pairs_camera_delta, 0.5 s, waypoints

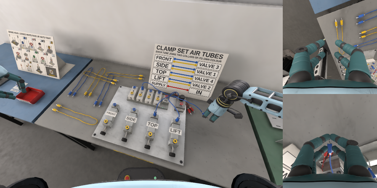R 366 122 598, 1 61 79, -69 57 -44, 0, tips 19 -6 131, 19 7 130, -19 13 131, -19 -13 131. L -552 -8 484, 12 67 73, 55 -66 51, 25, tips 19 20 131, 19 -20 131, -19 -20 131, -19 20 131. Base. Head -1 52. Camera 611, 0 -62 -79

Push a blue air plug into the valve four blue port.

R: position x=-30 y=+40 z=+7 rotation rx=+2.8 ry=+4.5 rz=+11.1 thumb thumb_x=+0 thumb_y=+1 thumb_z=-1 index index_x=+0 index_y=-3 index_z=-1 middle middle_x=+0 middle_y=-6 middle_z=-2 ring ring_x=+0 ring_y=+6 ring_z=-2 | L: position x=+0 y=+0 z=+0 thumb thumb_x=+0 thumb_y=+0 thumb_z=+0 index index_x=+0 index_y=+0 index_z=+1 middle middle_x=+0 middle_y=+0 middle_z=+1 ring ring_x=+0 ring_y=+0 ring_z=+1 | base forward=+0 left=+0 turn_left=+0.0
